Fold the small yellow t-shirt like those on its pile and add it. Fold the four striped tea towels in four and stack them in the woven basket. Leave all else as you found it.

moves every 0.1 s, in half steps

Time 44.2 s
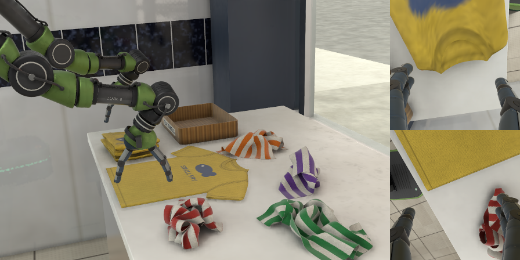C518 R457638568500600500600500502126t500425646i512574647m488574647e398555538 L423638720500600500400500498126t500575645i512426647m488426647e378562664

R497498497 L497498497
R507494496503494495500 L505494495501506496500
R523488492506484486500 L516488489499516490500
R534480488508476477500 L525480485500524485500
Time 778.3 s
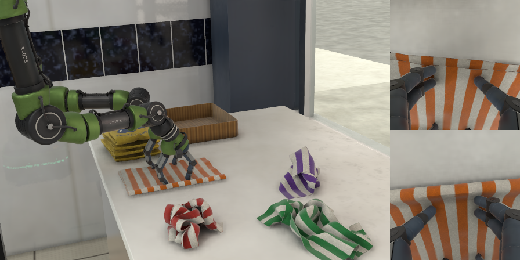C518 R477659611497600505405499469060t500461646i512538646m488538647e397589547 L465659646500600494595502530060t500540645i512462646m488462647e363589645

R500502500 L498500499
R500506500 L499504498
R500508500 L499506498
R498508501 L498508499t500499500
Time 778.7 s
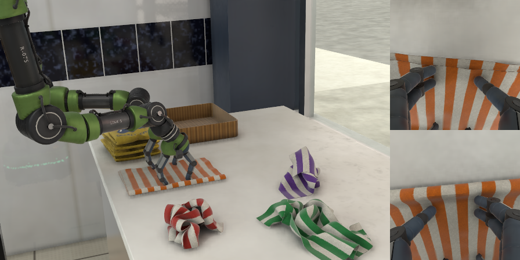C518 R477659611497600505405499469060t500461646i512538646m488538647e397589547 L465659646500600494595502530060t500539645i512462646m488462647e363589645

R498510499 L498508499
R498508499
hold
Li500500501
Ri500499501
Lt500500501
hold
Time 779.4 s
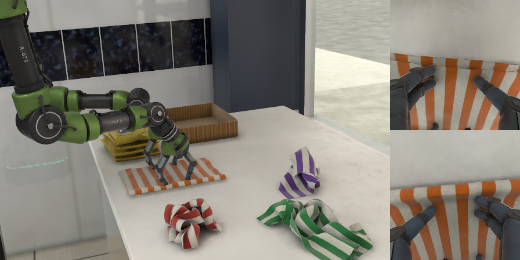C518 R477659611497600505405499469060t500461645i512539646m488538647e397589548 L465659646500600494595501530060t500539646i512461647m488462647e363589645

hold
Rt500505500i500495501m500495500 L498506499t500495500i500505500m500505500
R498506499
Rm500495500 Lt500495500m500505500
Rt500505500i500495500m500495500 Lt500495500i500505500m500505500
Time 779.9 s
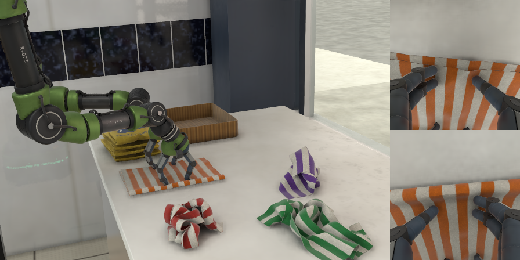C518 R477659611497600505405499469053t500465645i512537646m488534647e397589548 L465659646501600494595501530053t500536645i512464647m488466647e363589645

R498506499t500505500i500495500m500495500 L496504499t500495500i500505500m500505500
Rt500505500m500495500 Lt500495500i500505500m500505500
Rt500505500i500495500m500495500 L496506499t500495500i500505500m500505500
Rt500505500m500495500 Lt500495500i500505500m500505500
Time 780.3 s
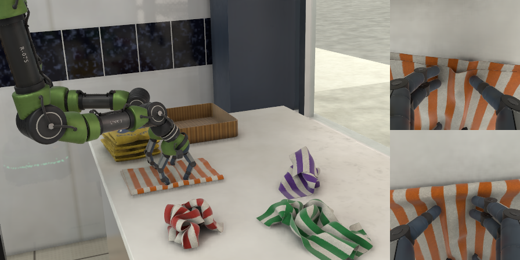C518 R477659611497600505405499469045t500470645i512533646m488529647e397589548 L465659646500600494595501530044t500531645i512468646m488471647e363589645

Rt500505500i500496501m500495500 Lt500495500i500505500m500505500
Rt500505500i500496501m500494500 L496504499t500495500i500505500m500505500
R498504499t500505500i500496501m500494500 Lt500495500i500505500m500505500
Rt500505500i500496500m500494500 Lt500495500i500505500m500505500
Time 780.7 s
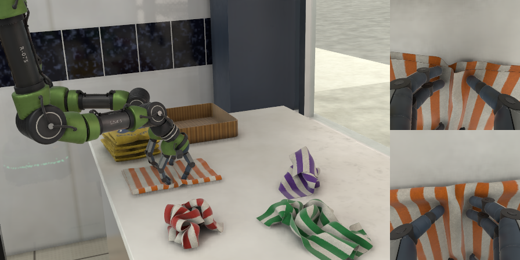C518 R477659611497600505405499469034t500475645i512530646m488524647e397589548 L465659646500600494595501530034t500526645i512472646m488477647e363589645

R498506499t500505500i500495500m500494500 Lt500495500i500505500m500505500
Rt500505500m500494500 L498506499t500495500i500505500m500505500
Rt500505500i500496500m500494499 Lt500495500i500505500m500505500
Rt500505500i500496500m500494499 Lt500495500i500505500m500505500
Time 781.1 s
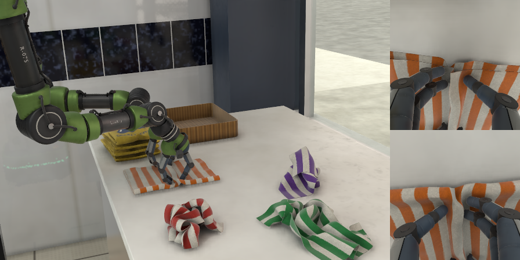C518 R477659611497600505405499469024t500481645i512526646m488518647e397589548 L465659646500600494595502530025t500521645i512476646m488483647e363589645

Rt500505500i500496500m500494499 Lt500496500i500505500m500505500
Rt500504500i500496501m500495500 L496504501t500496500i500504500m500505500
Rt500504500m500496500 Lt500495500i500505500m500506500
Rt500505500i500496501m500495500 L496506501m500506499
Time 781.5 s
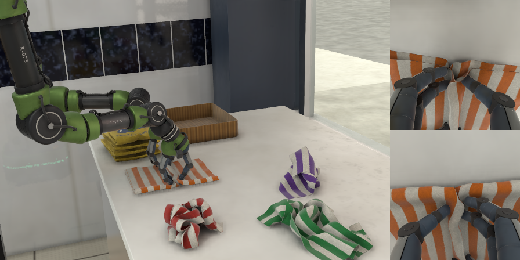C518 R477659611497600505405499469016t500485646i512522646m488513647e397589548 L465659646500600494595502530017t500518645i512480646m488487647e363589645

Rm500494500 Lt500495500i500505500m500506499
Rt500503500i500495501 L496506499t500501500i500505500m500507499
Rt500501499i500495500m500493499 Lt500501500i500505500
Ri500494500m500497499 Li500505500m500506500
